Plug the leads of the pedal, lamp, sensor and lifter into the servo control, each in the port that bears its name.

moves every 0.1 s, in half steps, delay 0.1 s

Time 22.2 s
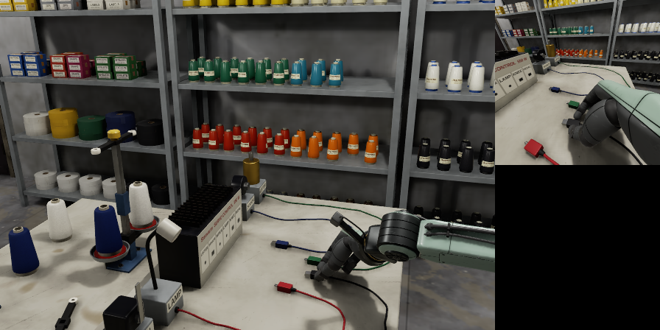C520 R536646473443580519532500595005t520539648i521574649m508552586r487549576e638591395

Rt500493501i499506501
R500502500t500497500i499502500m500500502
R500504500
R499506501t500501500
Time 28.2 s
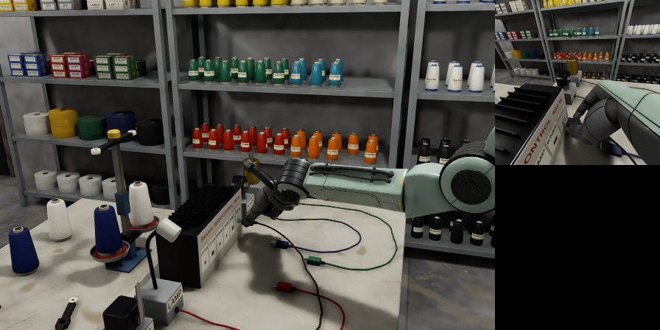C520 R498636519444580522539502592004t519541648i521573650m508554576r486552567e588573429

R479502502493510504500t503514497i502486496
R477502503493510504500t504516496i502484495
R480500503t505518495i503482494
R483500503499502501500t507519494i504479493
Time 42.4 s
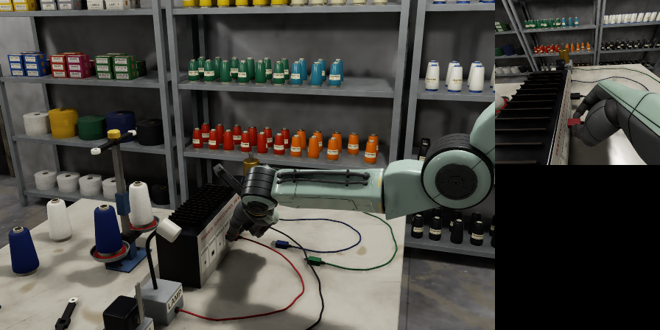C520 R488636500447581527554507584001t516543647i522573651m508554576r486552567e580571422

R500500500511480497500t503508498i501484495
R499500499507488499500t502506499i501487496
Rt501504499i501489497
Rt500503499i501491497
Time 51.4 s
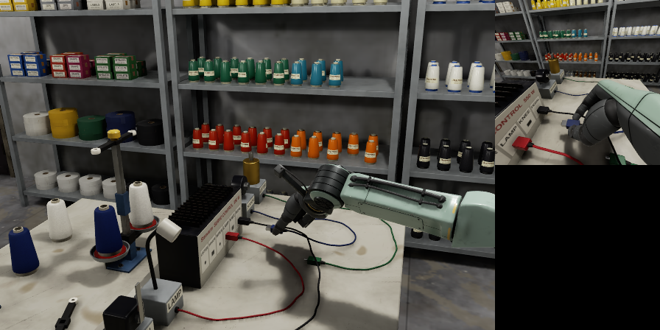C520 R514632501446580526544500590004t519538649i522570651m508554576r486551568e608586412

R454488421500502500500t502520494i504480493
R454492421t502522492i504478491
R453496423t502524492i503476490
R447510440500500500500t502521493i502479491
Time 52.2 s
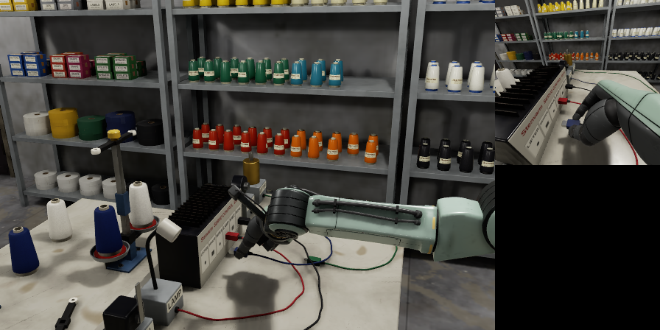C520 R492634477446580528545499589004t519539649i522570650m508554576r486551567e592580409

R473506510
hold
R497498500t503517495i503482494
Rt502511497i502488496
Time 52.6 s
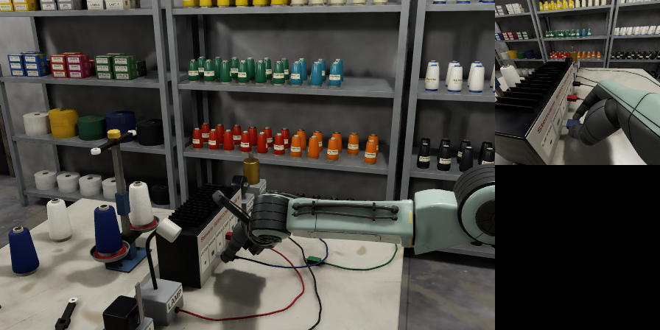C520 R487636479446580527545500589004t519539649i521570650m508554576r486551567e588578410

hold
R499500501
R496498504
R490496507
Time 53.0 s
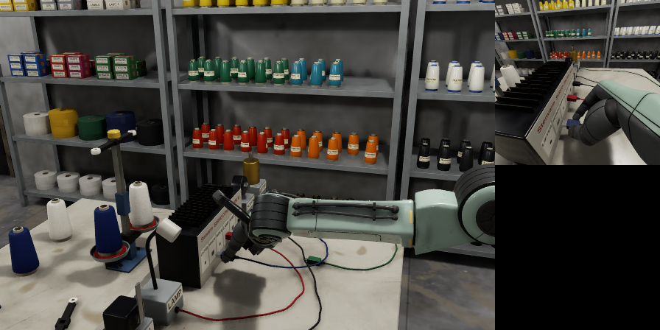C520 R487636479446580527545500589005t519538649i521570651m508554576r486551567e588578411

R489498506
R490500504
R490500504499504501500
R489500503496506501500
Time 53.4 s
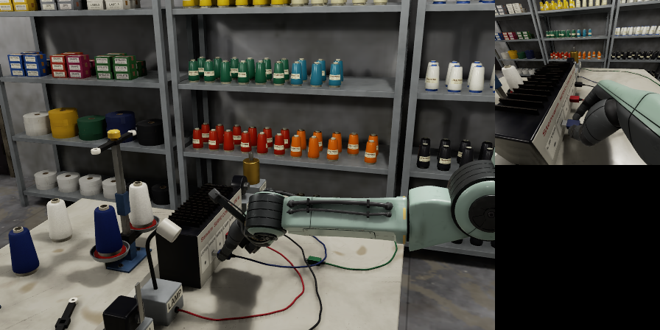C520 R484636481446580527545500589005t519538649i521570651m508554576r486551567e585576412

R484500502494508503500t503513497i502487496
R482502502493510504500t504515496i503484495
R477504503492510506500t505517495i503482493
R477504503493510504500t505519494i503479492
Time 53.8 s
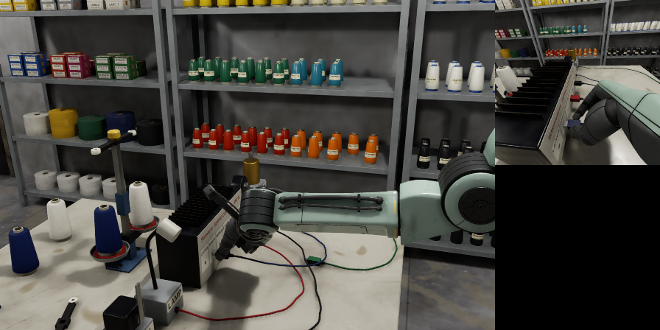C520 R483636481446580527551505586004t517540648i521571651m508554576r486551567e580573413

R480500503494506503500t505520493i504477491
Rt506522493i505474490
hold
hold
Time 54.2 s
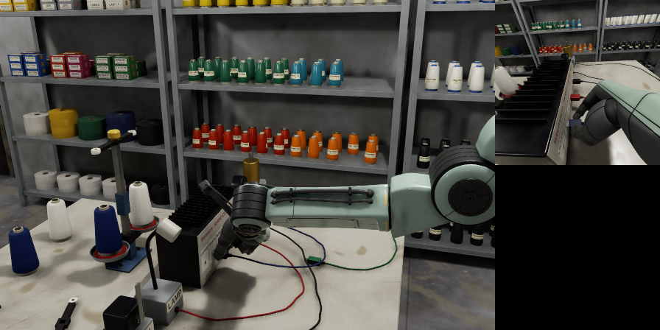C520 R482636481447580527555509583002t515542647i525571651m508554576r486551567e578571414

R483502500501500501500t507524491i500471487
R482502499t507528489i499467484
R479502499499502501500i501465484
R479504499496504501500t510528489i505464484
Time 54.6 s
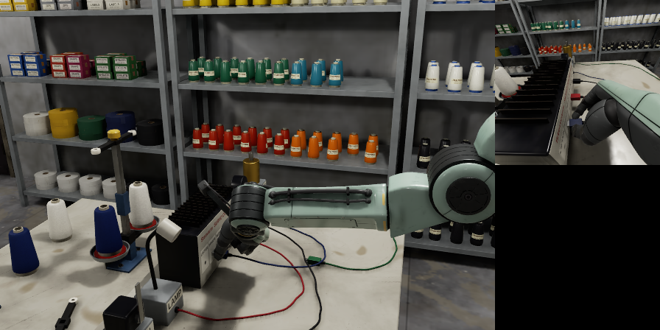C520 R481636481447580528556509582000t513544647i523572651m508554576r486551567e576570414

Rt510528489
hold
hold
R477506497497500503500
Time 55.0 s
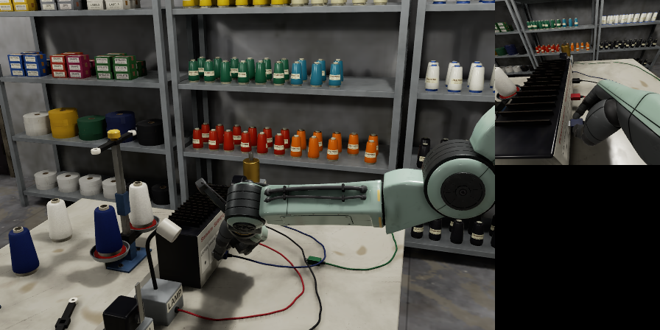C520 R481636481447580528558510581000t511545646i522573651m508554576r486551567e575569414

R473506499496504504500
hold
R475506497
hold
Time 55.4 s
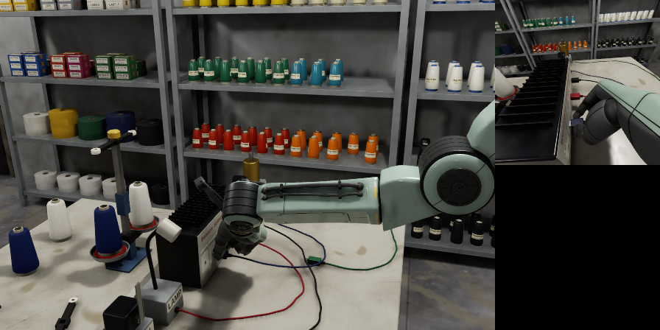C520 R480635481447580528560512579000t510546646i522573651m508554576r486551567e574568415

hold
R472508497496500504500
R467508496496502504500
R467508496496500504500
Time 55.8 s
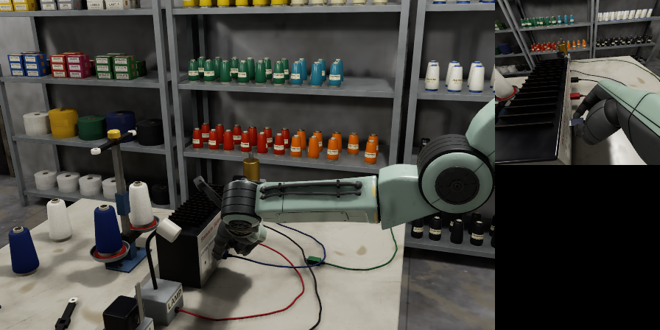C520 R480635481448580529562513577000t510547646i521574652m508554576r486551567e572567415

R467508496497498503500
hold
R469508497
R469508497
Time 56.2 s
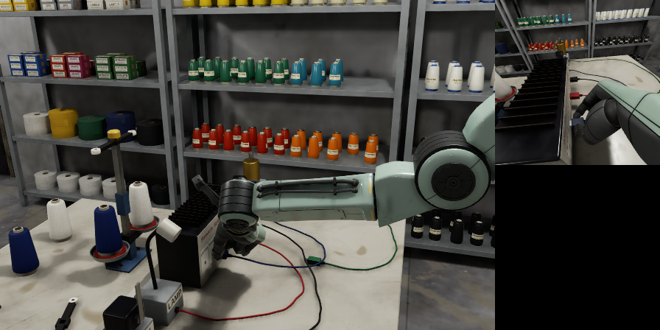C520 R480635481448580529563513577000t510547645i521574652m508554576r486551567e571566415

R465508496496500504500
R460508495494502506500
hold
hold
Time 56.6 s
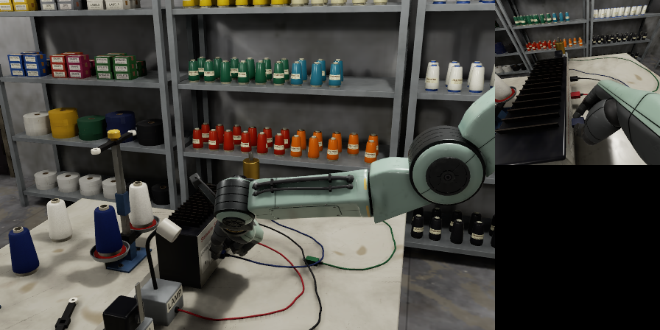C520 R479635481448580529565515575000t510548645i521575652m508554576r486551567e569564416

R470510496
hold
Rt512521492i506464484
R476508496503488500500t511514496i504471489
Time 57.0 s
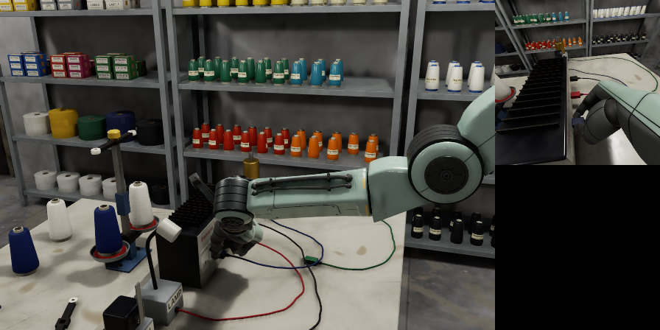C520 R479635481448580529565515575000t510548645i521575652m508554576r486551567e569564416

R483506497507480499500t510508498i503476492
R490506499510478499500t510505500i503479494
R496504499511480497500t509503500i503482495
R497502497511482497500t508503500i502484496
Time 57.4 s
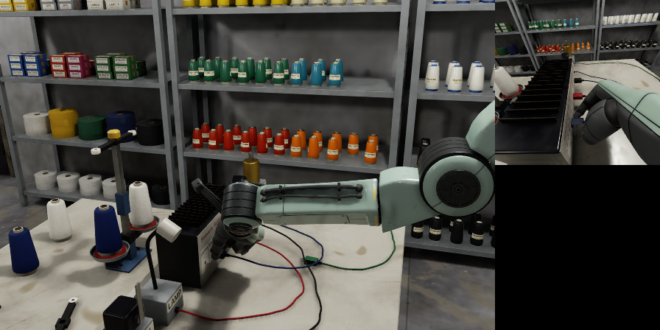C520 R479635481447580528555507583001t513545647i521575652m508554576r486551567e575570414

R500502497508484497500t506502500i502487497
R499500499504488499500t505502500i502488497m500500501
Rt504502500i502489497r500500501
Rm500499502r500499502
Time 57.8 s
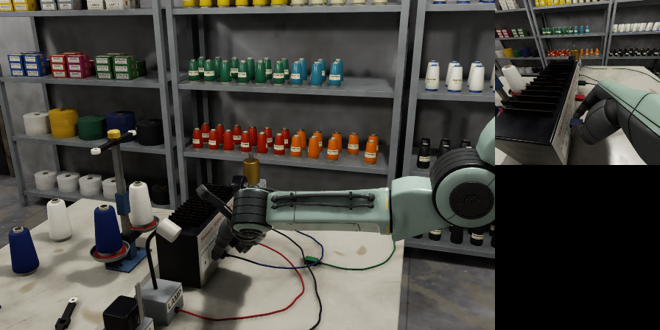C520 R480635481447580527548503588003t515542648i521574652m508554576r486551567e579572413

R496500496501500501500t503502499i501490497m500499503r500499503
Rt503502500m500499503
Rm500500503r500499502
R500500500i501491498m500500502
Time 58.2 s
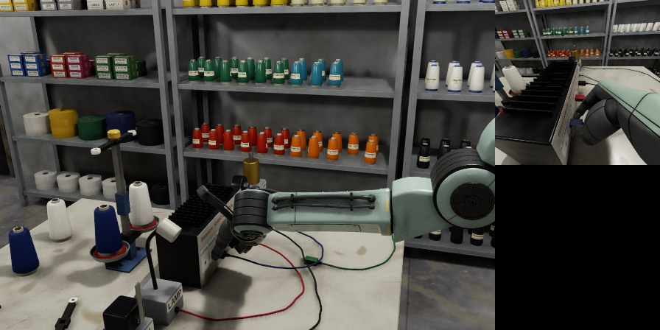C520 R480635481446580527548502588003t515542648i521574651m508553579r486550570e579572413

Rr500500502
hold
hold
R500500500
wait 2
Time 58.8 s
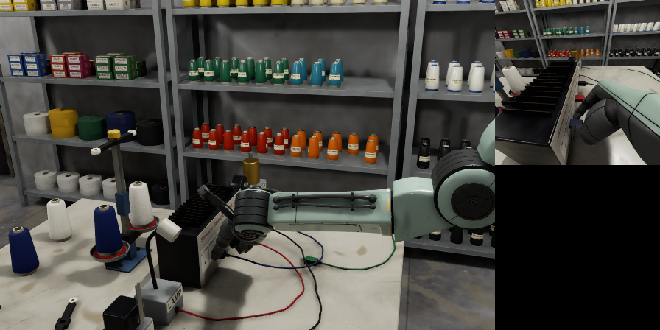C520 R480635481446580527548503588003t515541648i521573651m508553581r486550572e580573413

hold
Rm500500501
R499500499t501501500i500496499
R496500496t500499500i500501500m500500499
Rm500500499
R497500497t500499500
Rt500498500i500500499
